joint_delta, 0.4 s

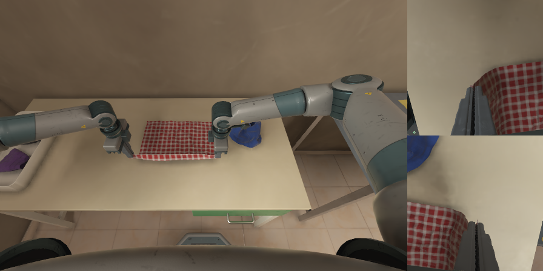R joints 75 23 -107 107 -111 73 -1, 503 -61 941, 0 -1 -100, -100 0 0, 2. L joints 63 56 -90 111 -113 74 -33, 505 324 939, -1 0 -100, 100 -1 0, 2. Torso joints 910. Base. Head 0 55. Camera 129 2 1624, 57 0 -82, 0 -100 0

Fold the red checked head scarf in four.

R443497460541412487576499 L440519459543417448557499 T499 B500500500 E501500
